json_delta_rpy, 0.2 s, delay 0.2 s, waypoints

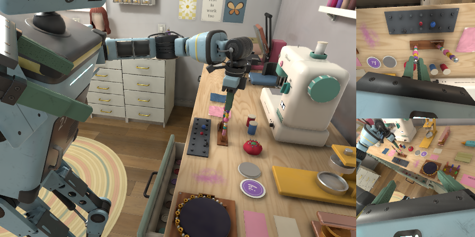R 268 -319 410, 62 48 -62, 49 -86 -17, 110. L 616 133 163, 0 -1 -100, 43 90 -1, 11. Base. Camera 406 -601 529, 3 86 -50, 100 -1 4

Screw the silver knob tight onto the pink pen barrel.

{"right": {"position": {"x": -0.1, "y": 0.0, "z": 0.0}, "rotation": {"roll": -0.1, "pitch": 0.1, "yaw": 0.0}}, "left": {"position": {"x": 0.0, "y": 0.6, "z": 0.3}, "rotation": {"roll": 0.0, "pitch": 0.0, "yaw": -1.5}, "grip": 0.21}, "base": {"forward": 0.1, "left": -0.4, "turn_left": 0.0}}
